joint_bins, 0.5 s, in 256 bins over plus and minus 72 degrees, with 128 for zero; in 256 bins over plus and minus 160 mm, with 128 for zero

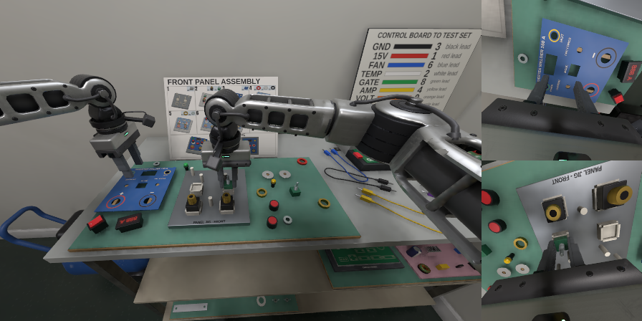R joints 93 10 -90 84 -87 91 -106, 447 17 59, 0 0 -100, 0 100 0, 23. L joints 109 49 -109 85 -77 86 -56, 502 292 80, 0 0 -100, -100 -1 0, 49. Torso joints 329. Base. Camera 127 -4 376, 80 -4 -60, -4 -100 0

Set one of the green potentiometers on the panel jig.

128 128 128 128 128 128 128 88 128 128 128 128 128 128 128 114 128 128 128 128
